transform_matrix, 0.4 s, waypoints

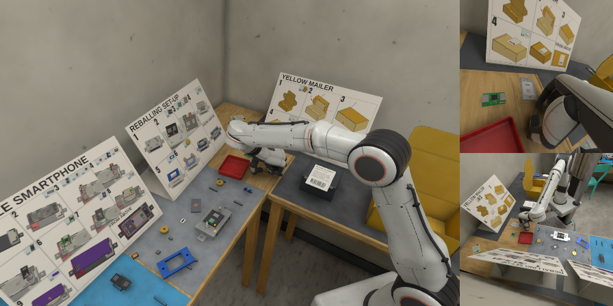R 641 162 -4, 13 -3 -99, 3 -100 3, 9, tips 24 45 154, 25 89 157, 9 62 105, -14 57 94, -31 55 85. Camera -94 544 752, 74 -23 -63, -28 -96 2
matrix: 0.990 0.033 0.135 0.641 0.037 -0.999 -0.029 0.162 0.134 0.034 -0.990 -0.004; gripper: 0.009; thumb: 0.024 0.045 0.154; index: 0.025 0.089 0.157; middle: 0.009 0.062 0.105; ring: -0.014 0.057 0.094; little: -0.031 0.055 0.085

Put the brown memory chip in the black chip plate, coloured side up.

matrix: 0.990 0.033 0.135 0.641 0.037 -0.999 -0.030 0.162 0.133 0.035 -0.990 -0.005; gripper: 0.002; thumb: 0.024 0.049 0.155; index: 0.026 0.082 0.157; middle: 0.009 0.062 0.106; little: -0.030 0.055 0.084
